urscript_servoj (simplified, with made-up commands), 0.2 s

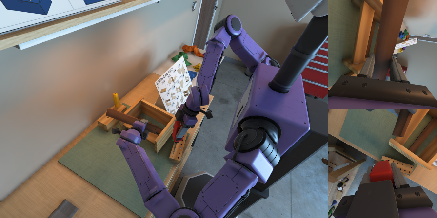R joints 127 -7 69 107 -56 -60 83, 334 146 266, 20 16 -97, 63 -78 0, 46. L joints 38 67 129 107 104 57 4, 500 171 221, 20 -82 -53, 1 -54 84, 39. Torso joints 846. Base. Camera 218 633 874, 27 -66 -70, -89 -45 9
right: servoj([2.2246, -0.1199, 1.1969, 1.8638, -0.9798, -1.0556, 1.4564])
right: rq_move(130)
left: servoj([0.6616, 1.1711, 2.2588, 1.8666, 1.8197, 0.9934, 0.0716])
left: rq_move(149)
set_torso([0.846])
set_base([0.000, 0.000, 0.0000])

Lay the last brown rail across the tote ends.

right: servoj([2.2273, -0.1173, 1.1993, 1.8658, -0.9772, -1.0578, 1.4566])
right: rq_move(157)
left: servoj([0.5862, 1.1869, 2.2846, 1.9099, 2.1072, 0.9051, -0.1206])
left: rq_move(176)
set_base([0.000, 0.000, -0.0001])
